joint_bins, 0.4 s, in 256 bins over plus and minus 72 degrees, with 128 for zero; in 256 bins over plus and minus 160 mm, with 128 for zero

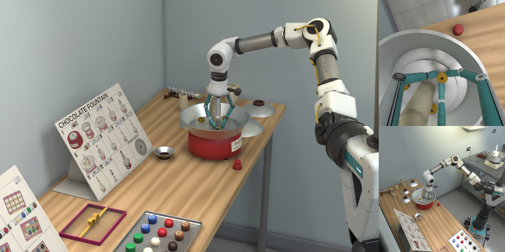R joints 26 125 -49 86 -58 70 134, 309 -707 123, -2 -8 -100, 96 28 -4, 18, tips 0 -15 198, 14 8 199, -13 7 199. Torso joints 272. Base. Camera 752 1331 1078, -15 -90 -42, -99 16 0

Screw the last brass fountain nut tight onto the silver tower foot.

128 128 128 128 128 128 128 37 128 114 132 146 137 135 112 136 134 128 128 128 128
